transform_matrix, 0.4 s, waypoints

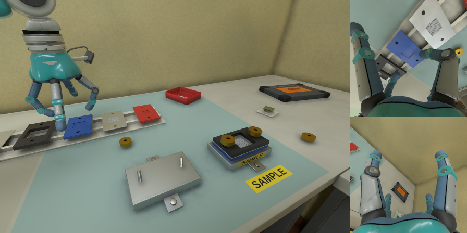R 358 -372 441, 92 30 -24, 33 -94 7, 126, tips 0 -73 123, 72 0 123, 0 72 123, -72 0 123. L 505 194 62, -1 -1 -100, 30 -95 0, 59, tips 0 36 117, 95 0 109, 0 -36 117, -95 0 109. Base. Head -6 29. Camera 167 -10 219, 87 -10 -48, -11 -99 0
right matrix: 0.205 0.325 0.923 0.358 0.142 -0.943 0.301 -0.372 0.968 0.070 -0.239 0.441; gripper: 0.126; thumb: 0.000 -0.073 0.123; index: 0.072 0.000 0.123; middle: 0.000 0.072 0.123; ring: -0.072 0.000 0.123
left matrix: 0.953 0.304 -0.009 0.505 0.304 -0.953 -0.006 0.194 -0.010 0.003 -1.000 0.062; gripper: 0.059; thumb: 0.000 0.036 0.117; index: 0.095 0.000 0.109; middle: 0.000 -0.036 0.117; ring: -0.095 0.000 0.109
base: 0.000 0.000 0.000
head: -0.109 0.500

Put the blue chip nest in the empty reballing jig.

left matrix: 0.948 0.319 -0.006 0.514 0.319 -0.948 -0.001 0.192 -0.006 -0.001 -1.000 0.020; index: 0.097 0.000 0.108; ring: -0.097 0.000 0.108
